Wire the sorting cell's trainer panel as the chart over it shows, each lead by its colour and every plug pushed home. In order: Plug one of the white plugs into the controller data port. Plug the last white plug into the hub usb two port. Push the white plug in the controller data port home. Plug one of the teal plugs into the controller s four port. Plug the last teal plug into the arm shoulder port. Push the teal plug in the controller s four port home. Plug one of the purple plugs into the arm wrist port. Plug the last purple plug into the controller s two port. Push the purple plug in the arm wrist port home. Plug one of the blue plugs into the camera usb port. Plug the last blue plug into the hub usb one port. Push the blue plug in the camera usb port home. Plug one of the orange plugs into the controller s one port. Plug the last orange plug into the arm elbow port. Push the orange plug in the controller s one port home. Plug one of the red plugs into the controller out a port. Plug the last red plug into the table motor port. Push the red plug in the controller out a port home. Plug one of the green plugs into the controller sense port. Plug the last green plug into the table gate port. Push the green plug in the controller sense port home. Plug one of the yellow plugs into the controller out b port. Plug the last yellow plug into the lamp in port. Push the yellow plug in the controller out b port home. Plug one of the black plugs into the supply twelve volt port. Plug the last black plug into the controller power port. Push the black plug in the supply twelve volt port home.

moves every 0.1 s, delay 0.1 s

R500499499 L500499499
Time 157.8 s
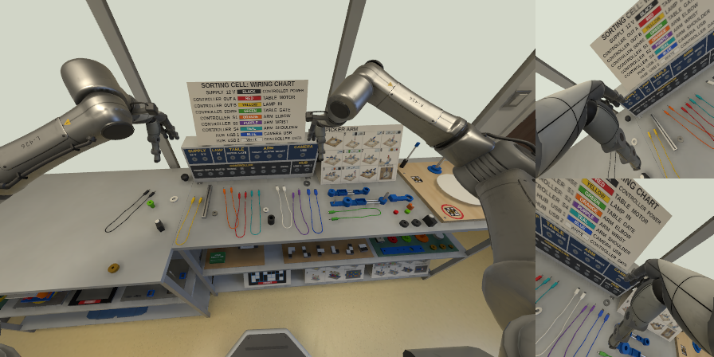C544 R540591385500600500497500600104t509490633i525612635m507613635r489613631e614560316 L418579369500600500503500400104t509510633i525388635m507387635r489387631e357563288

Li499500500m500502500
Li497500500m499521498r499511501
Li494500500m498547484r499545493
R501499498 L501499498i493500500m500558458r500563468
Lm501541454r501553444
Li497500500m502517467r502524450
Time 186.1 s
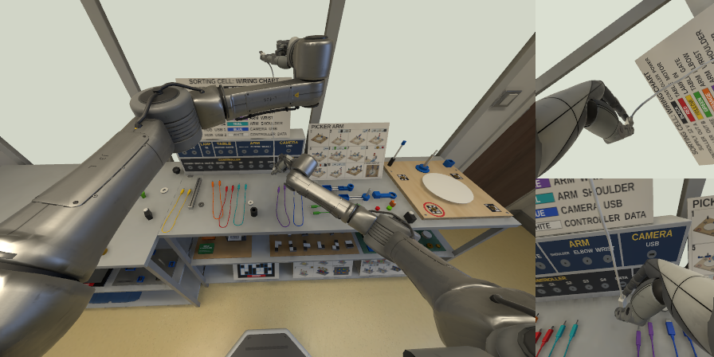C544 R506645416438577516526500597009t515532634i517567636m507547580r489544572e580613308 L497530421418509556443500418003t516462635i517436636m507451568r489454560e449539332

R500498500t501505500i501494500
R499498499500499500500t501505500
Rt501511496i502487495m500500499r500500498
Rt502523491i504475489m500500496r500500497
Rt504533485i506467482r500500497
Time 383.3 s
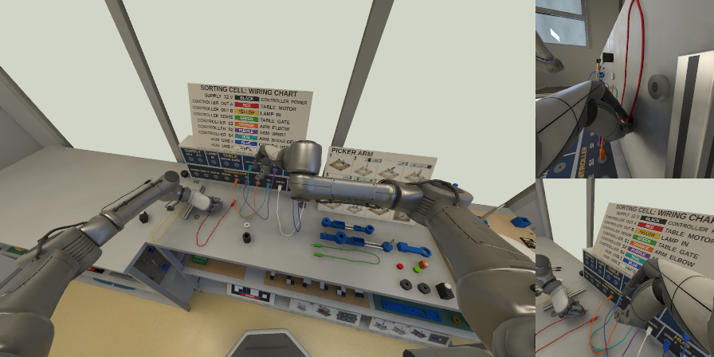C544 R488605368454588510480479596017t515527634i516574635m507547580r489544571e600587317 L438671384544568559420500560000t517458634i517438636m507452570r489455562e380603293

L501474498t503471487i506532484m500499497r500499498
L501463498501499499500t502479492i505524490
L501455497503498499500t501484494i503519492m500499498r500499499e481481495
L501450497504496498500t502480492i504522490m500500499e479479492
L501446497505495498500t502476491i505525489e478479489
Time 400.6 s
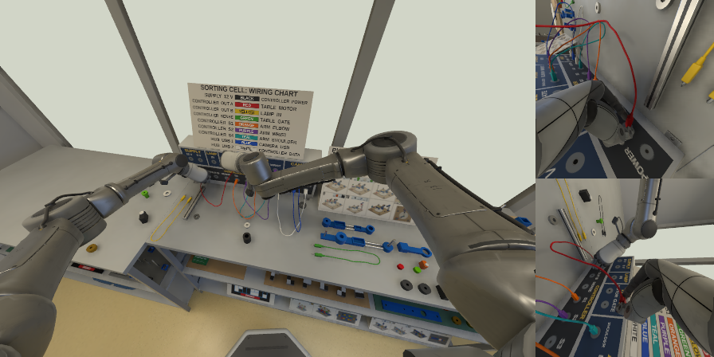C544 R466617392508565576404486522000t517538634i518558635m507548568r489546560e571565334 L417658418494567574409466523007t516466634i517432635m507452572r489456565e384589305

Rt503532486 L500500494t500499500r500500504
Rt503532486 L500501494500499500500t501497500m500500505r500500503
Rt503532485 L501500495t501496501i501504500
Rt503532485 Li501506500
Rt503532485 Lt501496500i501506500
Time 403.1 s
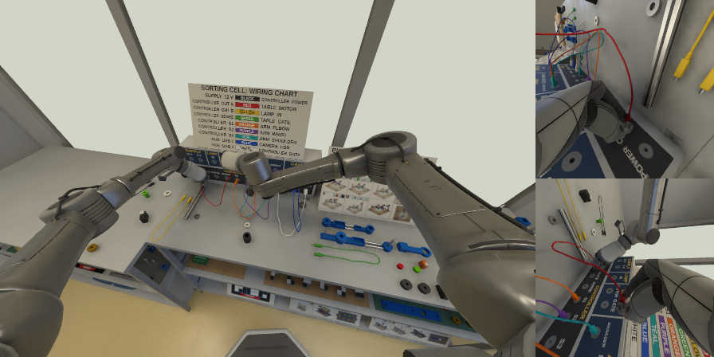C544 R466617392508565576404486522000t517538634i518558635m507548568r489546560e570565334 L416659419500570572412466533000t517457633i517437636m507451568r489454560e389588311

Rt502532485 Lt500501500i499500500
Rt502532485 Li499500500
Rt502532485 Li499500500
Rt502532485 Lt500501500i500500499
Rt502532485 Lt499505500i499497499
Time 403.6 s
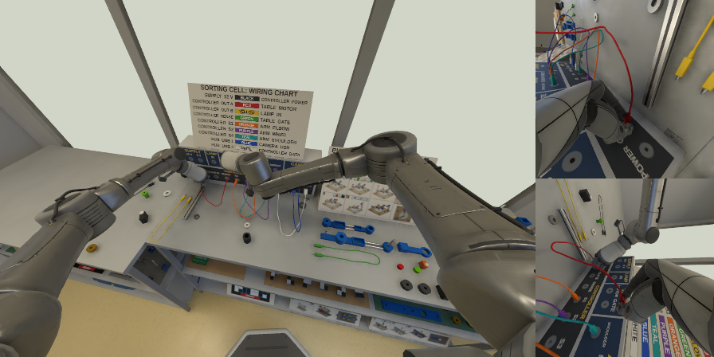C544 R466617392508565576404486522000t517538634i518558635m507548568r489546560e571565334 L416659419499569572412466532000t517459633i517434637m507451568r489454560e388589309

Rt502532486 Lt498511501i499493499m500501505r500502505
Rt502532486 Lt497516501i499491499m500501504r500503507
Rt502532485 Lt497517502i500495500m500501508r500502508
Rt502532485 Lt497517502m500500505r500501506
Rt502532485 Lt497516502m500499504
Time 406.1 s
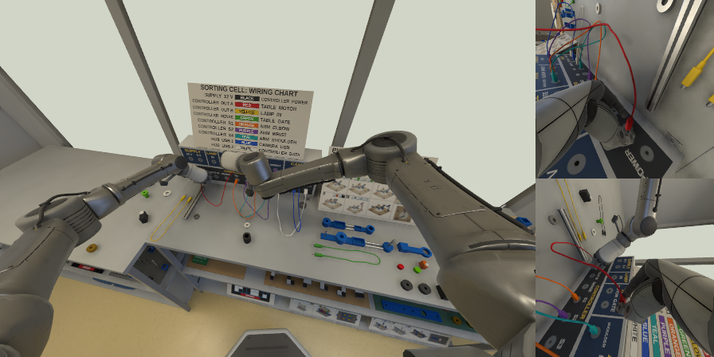C544 R466617392508565576404486522000t517538634i518558635m507548568r489546560e570564334 L417658416494566574409466523017t515472634i517426636m507453580r489457571e381588304

R497501499t502532485 L502472476
R495502499t502532485 L499468471500501500500
R492504500t502532485 L496463468
R490506500t502532485 L494460466
R488507501t502532486 L493460464
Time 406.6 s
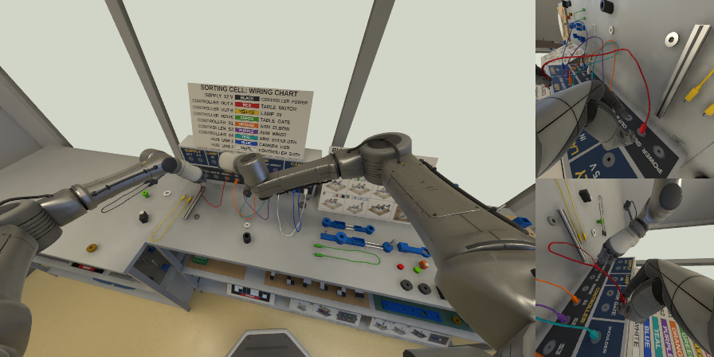C544 R463619392508565575404486522000t517538634i518558635m507548568r489546560e567567334 L416642402494567574410465525017t515472634i517426636m507453580r489457571e365578292

R487507501t502532486 L493459464e475471477
R484510502t502532485 L493460464499501500500
R480513502t502532485 L493460465
R478515505t502532485e472512498 L494467470
R479515509t502532485 L495474477
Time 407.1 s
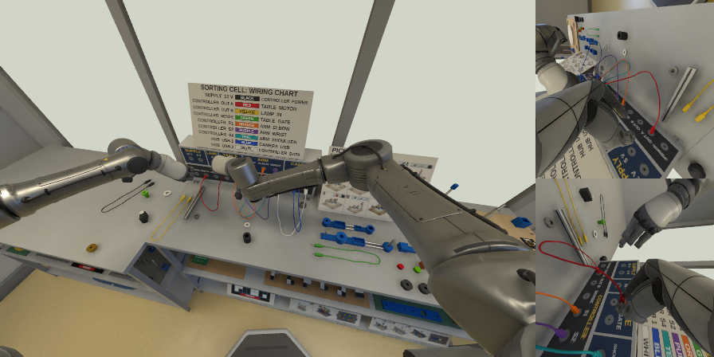C544 R455624394508565575404486522000t517538634i518558635m507548568r489546560e559571334 L412623386495567574410465525017t515472634i517426636m507453580r489457571e354566280

R485514515t502532485 L498483486
R491514518t502532486 L500490493
R495513519t502532486
R497511517t502532485 L501498499
R498508513t502532485
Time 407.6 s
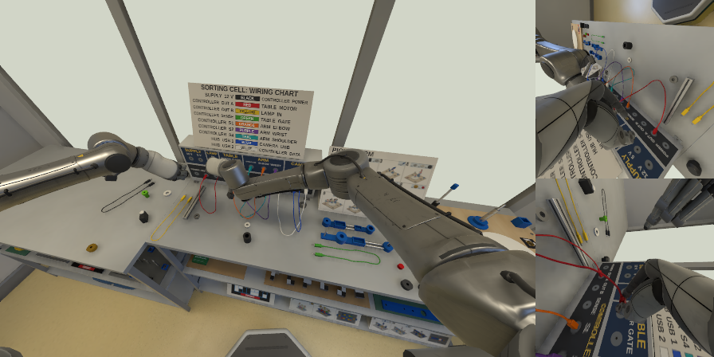C544 R447632402508565575404486523000t517538634i518558635m507548568r489546560e548577332 L411616379495567574410465526017t515472634i517426636m507453580r489457571e351560275

R499504509t502532485
R500501504t502532485
Rt502532485
Rt502532486
Rt502532486
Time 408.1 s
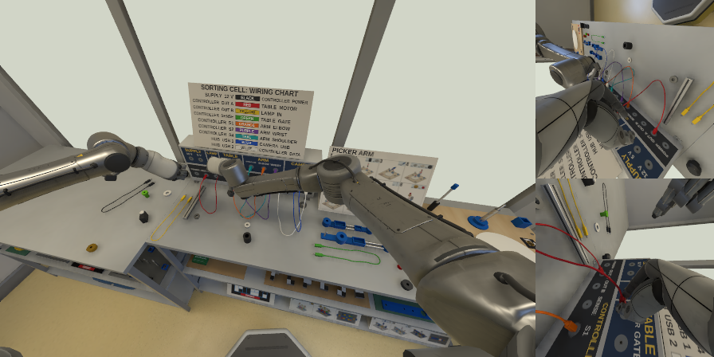C544 R446635406508565575404486522000t517538634i518558635m507548568r489546560e545579331 L411616379495567574410465526017t515472634i517426636m507453580r489457571e351560275

Rt502532485
Rt502532485
Rt502532485
Rt502532485
Rt502532485 L502499499
Rt502532485
Rt501532486
Rt501532486
R502498500t501532485
R504498503501499500500t501532485
R506499506t501532485
R505499506501499500500t501532485
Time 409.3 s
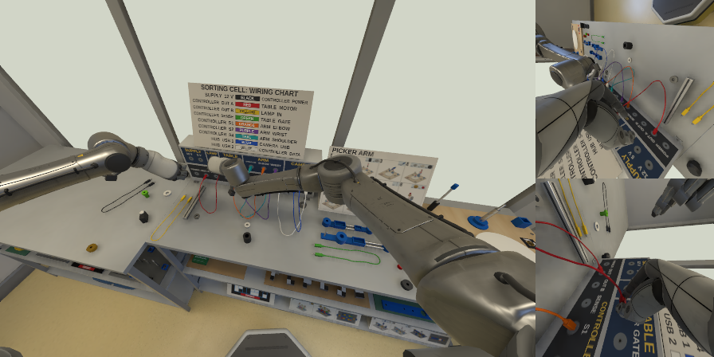C544 R447634408507564576403486521000t517538634i518558635m507548568r489546560e545579331 L411616380495567574410465526017t515472634i517426636m507453580r489457571e351560275

R503499505t501532485
R502498504t501532485
R503498505t501532486
R505498506t501532486
R505498506t501532486
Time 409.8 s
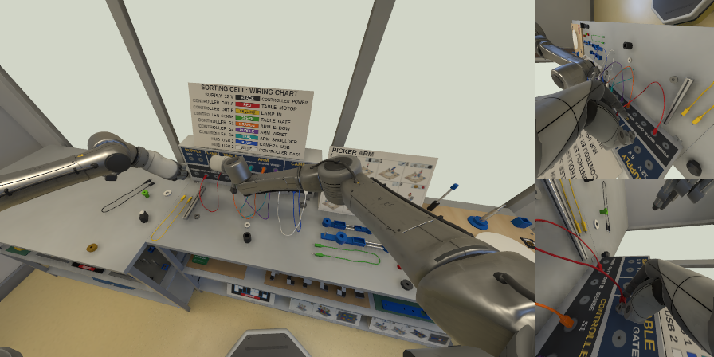C544 R448634410507564576403486521000t517538634i518558635m507548568r489546560e546580331 L411616380495567574410465526017t515472634i517426636m507453580r489457571e351560275

Rt501532486 L501499500
Rt501531486
Rt501532486
Rt501532486
R504499504501498500500t501532486
R505499505502494500500t501531486
R506499505502491499500t501532486
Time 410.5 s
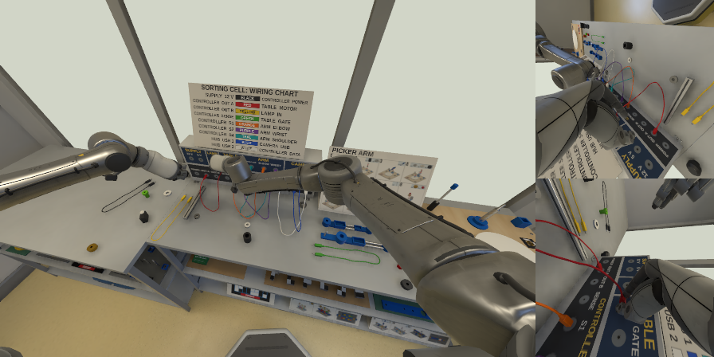C544 R448634411506564576403486519000t517538634i518558635m507548568r489546560e546580331 L411616380495567574410465526017t515472634i517426636m507453580r489457571e351560276

R506499506501493499500t501532486
R505498507501495500500t501532486
R505497507501497500500t501531486
R505497508501497500500t501531486
R505498508502497500500t501531486
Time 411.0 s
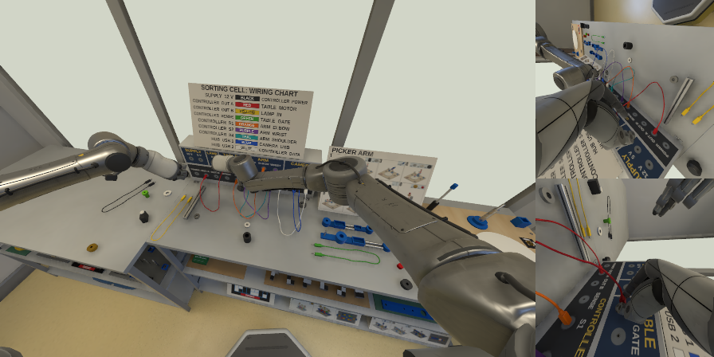C544 R449634411497563577401486508000t517538634i518558635m507548568r489546560e549580332 L411615380495567574410465526017t515472634i517426636m507453580r489457571e351560276

R504498507t501531486
R503497506501501500500t501531486
R503497506500504500500t501531486
R502497504500505500500t501531486e491495501
R501498502500504500500t500518493i503482492
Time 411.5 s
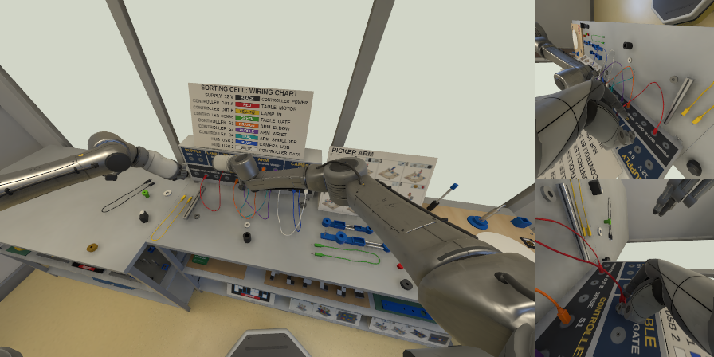C544 R449635412497563578401486507000t517538633i518559635m507548568r489546560e549581332 L411615380495567574410465526017t515472634i517426636m507453580r489457571e351560276

R502498502t500502500i500498500
Rt500499500i500501500
hold
Ri500500499
Rt500499500
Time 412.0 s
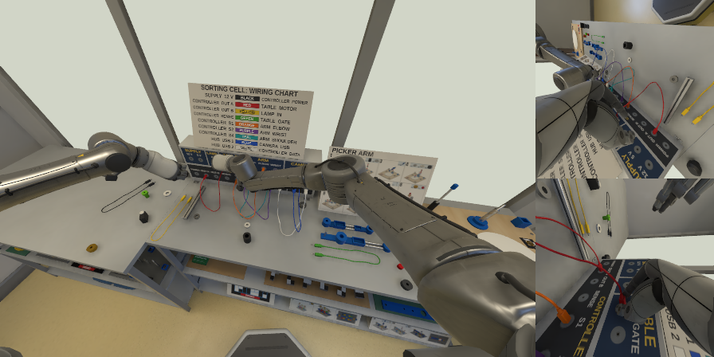C544 R449635412499563577402486511002t516537634i517561636m507548568r489546560e548580331 L411616380495567574410465526017t515472634i517426636m507453580r489457571e351560275

Rt499496500i499503500
Rt498491500i499510499m500498504r500498505
Rt498486500i499514499m500499508
Rt497486501i499510500m500499508r500499506
Rt498487501i500503500m500500503r500499506
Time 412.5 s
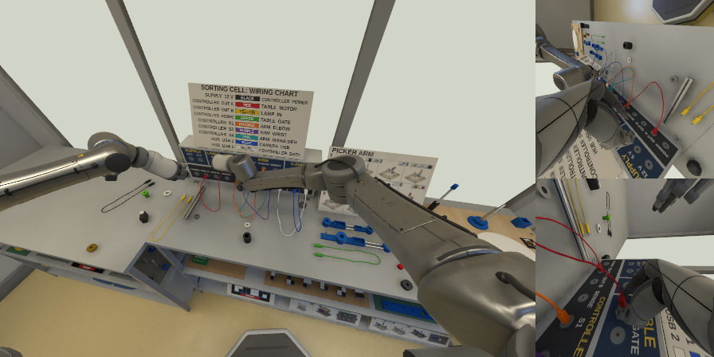C544 R449634412499563577402486511013t515530633i516573635m507547574r489544565e548580331 L411616380495567574410465526017t515472634i517426636m507453580r489457571e351560275

Rt498490501m500500502r500499506
Rm500500502
Rt499492501i500499500
Rt499493502m500500502
Rm500500502
Rm500500502
Rt499494501m500501502
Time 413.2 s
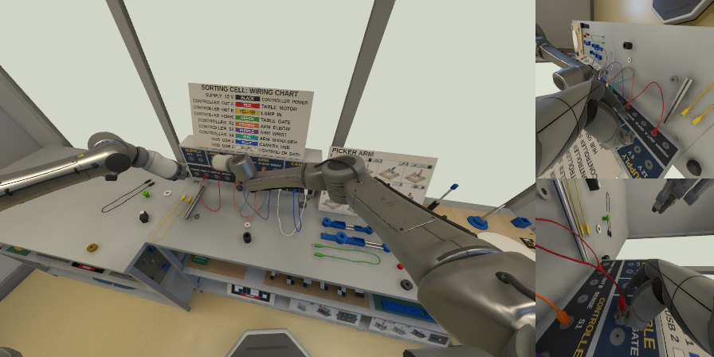C544 R448634412499563577402486511019t514525634i517573635m507546579r489543571e548580332 L411616380495567574410465526017t515472634i517426636m507453580r489457571e351560275

hold
hold
Rt499495501
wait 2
Rt499495501
hold
Rt499495501
R502499502500503500500
R500500500499508500500
R499500498499509500500
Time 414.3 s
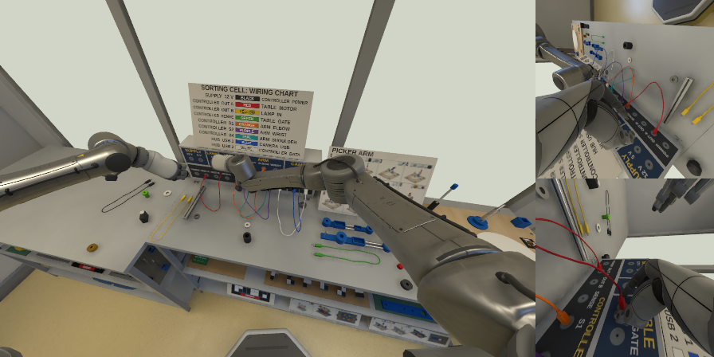C544 R448634412503564577402486516019t514525635i517573635m507547580r489543571e546579332 L411616380495567574410465526017t515472634i517426636m507453580r489457571e351560275

Rt500497500
Rt501503499
Rt501506499
Rt501506499
R501499498
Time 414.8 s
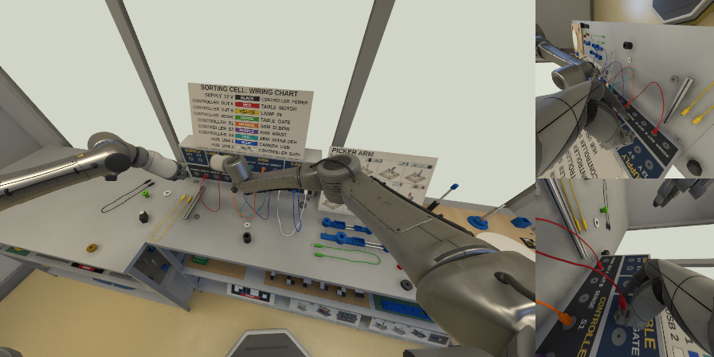C544 R448635411507564576403486520019t514525634i517573635m507547580r489543571e545579331 L411616380495567574410465526017t515472634i517426636m507453580r489457571e351560275

hold
hold
R501499498
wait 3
R500495495500501500500
R500490491
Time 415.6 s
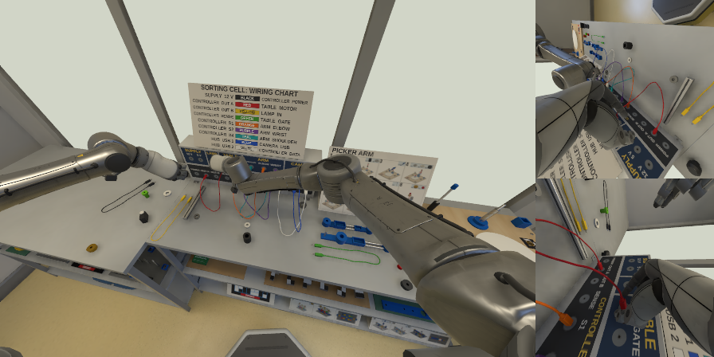C544 R448635411507564576403486520016t515528634i517573635m507547580r489543571e545579331 L411616380495567574410465526017t515472634i517426636m507453580r489457571e351560275

R499482485500501500500
R498474480499501501500
R497464477e505471508 L501495499
R497455477 L501490499
R498448481 L501478498
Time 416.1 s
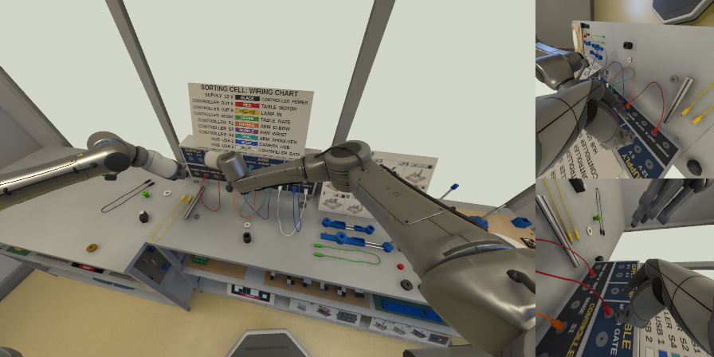C544 R446622402507565576404485522016t515528634i517573635m507547580r489543571e548571334 L411615380495567574410465526017t515472634i517426636m507453580r489457571e351559275

R499445487 L502465498
R500442493e501454504 L502452499
R501440496e499452502 L502444499e501489504
R501440497e498454499 L501441499e501477504
R501442497e499456498 L501442499e503472504
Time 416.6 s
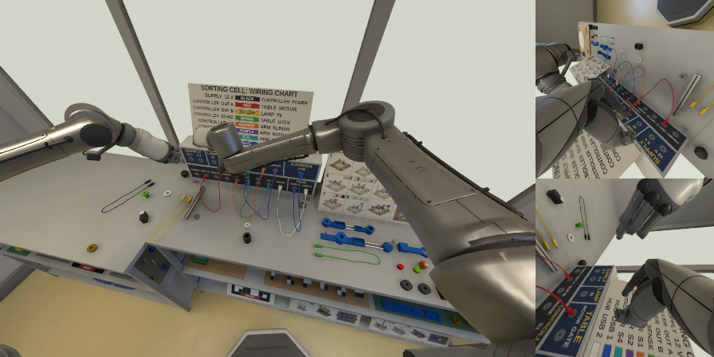C544 R446591398508565576404485522016t515528634i517573635m507547580r489543571e552544336 L411591379495567574410465526017t515472634i517426636m507453580r489457571e350550275

R501444496 L501442499
R502446497 L501447499
R501459497 L501459499
R501473499 L501473499
R501486499 L501486500
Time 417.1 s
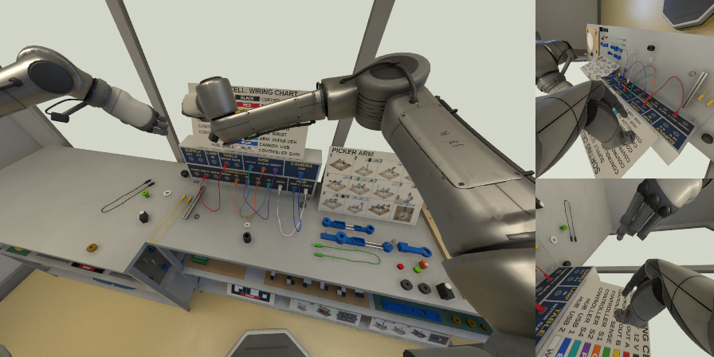C544 R446568397508565576404486522016t515528634i517573635m507547580r489543571e552527335 L411567379495567574410465526017t515472634i517426636m507453580r489457571e352540277

hold
L502499499
hold
hold
hold
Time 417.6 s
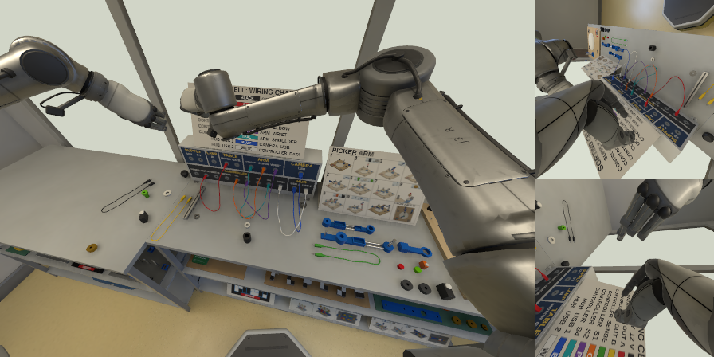C544 R446566397508565576404486522016t515528634i517573635m507547580r489543571e552526334 L411566380495567574410465526017t515472634i517426636m507453580r489457571e352540277

hold
R502499499
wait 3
B498498499
B491493495
B481486489
R505496496 B470478484
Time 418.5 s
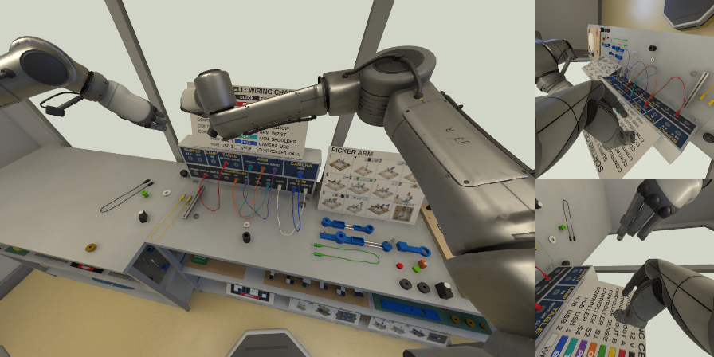C544 R446567396508565575404486522016t515528634i517573635m507547580r489543571e554526333 L411567379495568573410466526017t515472634i517426636m507453580r489457571e353539276

B462471479
B454466475
B450463473
B446460471
B446460470
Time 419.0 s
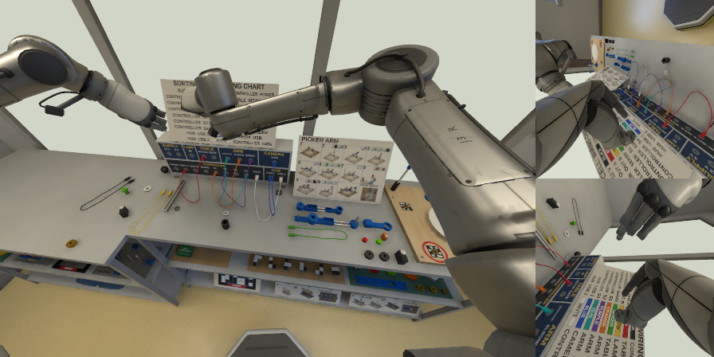C544 R446566396508565576404485522016t515528634i517573635m507547580r489543571e556526331 L411566379495567574410465526017t515472634i517426636m507453580r489457571e354539275

B448462471
B451464473
B457468477
R500500500 B465474481
B475481486
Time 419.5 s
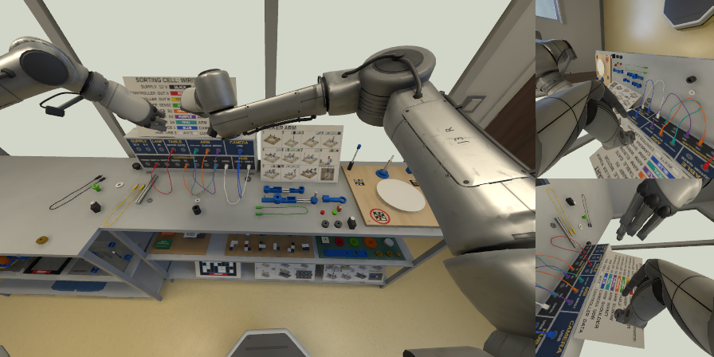C544 R446566397507565576404485522016t515528634i517573635m507547580r489543571e551526335 L411566380495567574410465526017t515472634i517426636m507453580r489457571e351540277

B485489491
hold
hold
hold
hold
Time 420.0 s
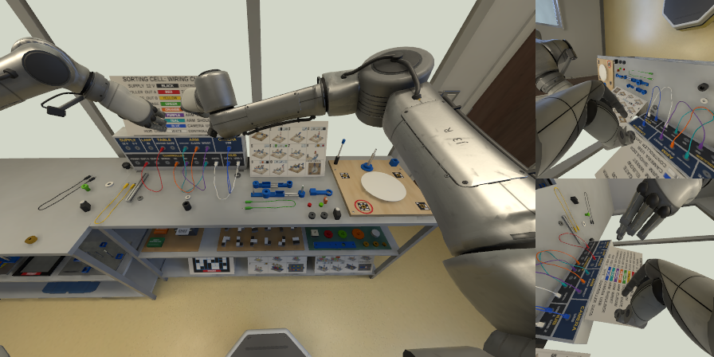C544 R446567398508565576404486522016t515528634i517573635m507547580r489543571e552526334 L411566380495568574410465526017t515472634i517426636m507453580r489457571e352540277

hold
hold
hold
hold
hold
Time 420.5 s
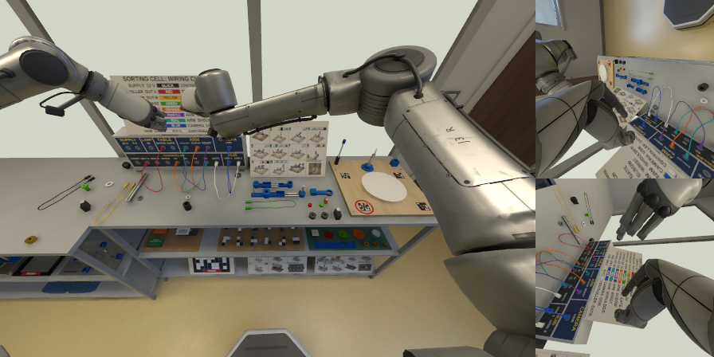C544 R446566397508565576404485522016t515528634i517573635m507547580r489543571e552526334 L411566380495567574410465526017t515472634i517426636m507453580r489457571e351540277

hold
R505498498499500501500t500499500i500501500 L505501498501497500500t500501500i500501500
R510497498497501502500 L510504498501494500500t501497500i500503500
R516496500494501503500 L517510498502490499500i500505499
R520496501492501503500 L522513499503486498500t501486497i502515496m500500498r500500498
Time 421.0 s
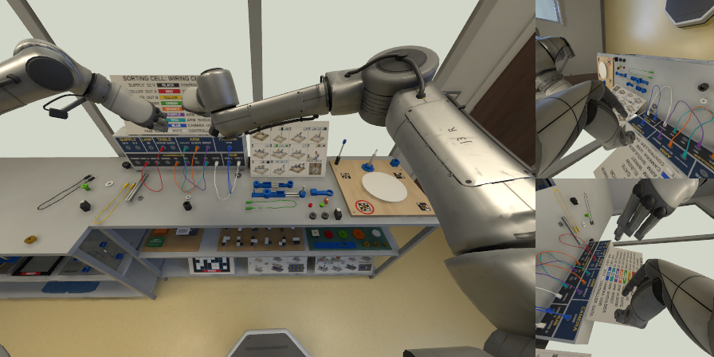C544 R448566397507566574404485523017t515528634i517574635m507547580r489543571e555526334 L412567380492567574409465522016t515472634i517427636m507453580r489457571e352540277

R523496501491502504500 L526516499504483497500t500499500i499500500m500500501r500500501
R524496501490502504500 L528517499504482497500t500496499i500503499m499500500r500500501
R525496501489502504500 L529519498504482497500t499506502i499493502m499500502
R526495501489502504500 L528518498504481498500
R526495501490502504500e519491495 L527518499504481498500
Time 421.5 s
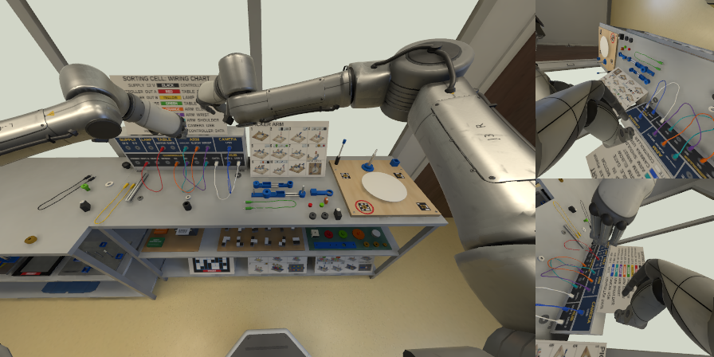C544 R458565397504578562406483528017t515527634i517574635m507547580r489543571e565523333 L424576380473564572405469492007t516466633i517434634m507453580r489457571e354547282

R525495500490502505500e518491495 L528518499504481498500t500501500
R525496501490502504500 L528518499504482497500
R525496501489502504500 L528517499505482497500
R525496501489502504500 L527518499504481498500
R525495501489502505500 L528518499504481498500
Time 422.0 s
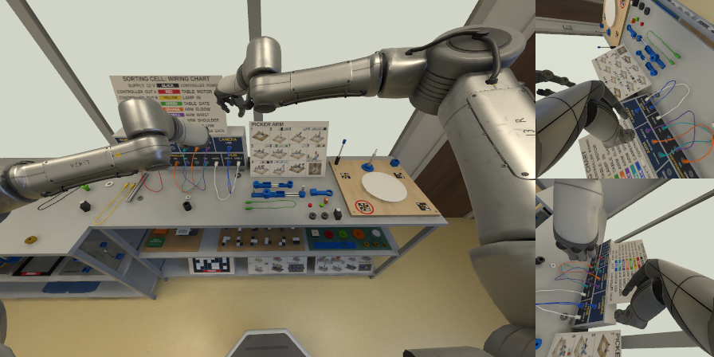C544 R470564398500588547408481535017t515527634i517574635m507547580r489543571e575519330 L436586379454562563412476459012t515469634i517430635m506453581r489457571e364563296

R526496501490502504500 L528518500504481498500
R526496501490503504500 L527518500504481498500
R526497501490503504500 L527518500503481499500
R525497501489502504500 L527518500503481499500
R525496501489502504500e511500496 L527518500504481498500
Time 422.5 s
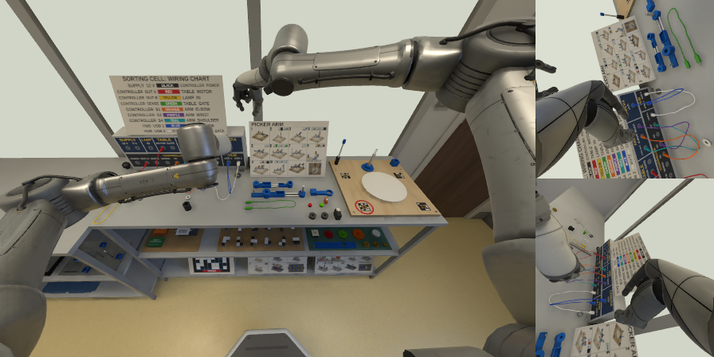C544 R483563398494595530411481542017t515527634i517574635m507547580r489543571e584517327 L449596379437561548430483431012t515469634i517430635m506453581r489457571e383577310

R525496501490502504500e511501496 L526518501504481498500
R525495501490502504500 L525518500503482498500
R524496501489502504500 L526518500503482498500
R524497501489502504500 L526518501503481498500
R524498501490502504500 L526518501503482498500e543502513
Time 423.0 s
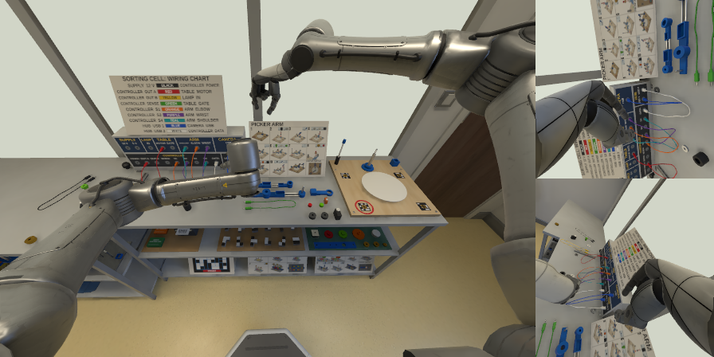C544 R495561399487598512414482548017t515527634i517574635m507547580r489543571e591518324 L462605379427562529457490410012t515469634i517430635m506453581r489457571e405588319

R524497501491502504500 L525518500503483498500e531462524
R523497500490502504500 L522516500503483498500e528440528
R521497500490501504500 L519516501503482498500e533447522
R521497501490501503500 L520518501503483497500e539467514
R520497501491502503500 L517522500503486497500e535481508
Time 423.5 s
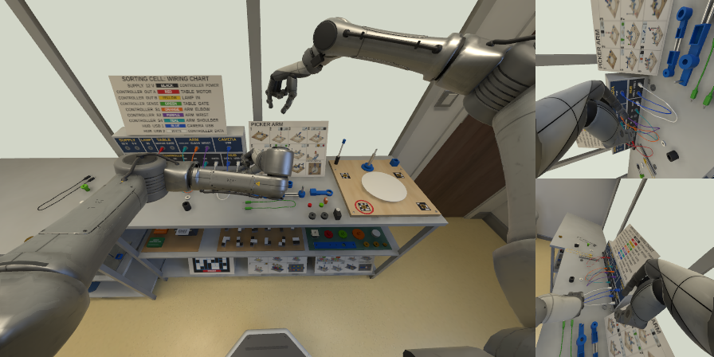C544 R507561399479598495417485554017t515527634i517574635m507547580r489543571e597522323 L474615379423563508488497401012t515469634i517430635m506453581r489457571e424572329

R517498500493502503500 L512527500502490497500e529491504
R513498500494501502500 L507533499501495498500e523494502
R510498499495501501500 L502537498500498498500e518498501
R508497499496501501500 L499539498e515501500
R508498499496501502500 L498541499e511513497
